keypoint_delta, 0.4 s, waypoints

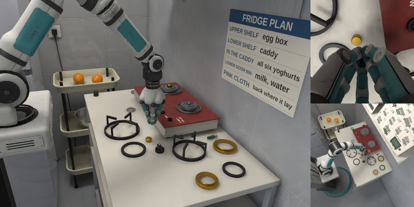R -3 524 961, 0 100 0, 64 0 -76, 3, tips 0 -9 149, 10 -4 149, 5 7 151, -6 8 152, -9 -3 152. Base. Camera 626, 1 42 91, 100 -2 0

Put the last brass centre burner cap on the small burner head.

R487529488477500530525500471t500481498i517496497m512516496r489515495l480494496 B500500500
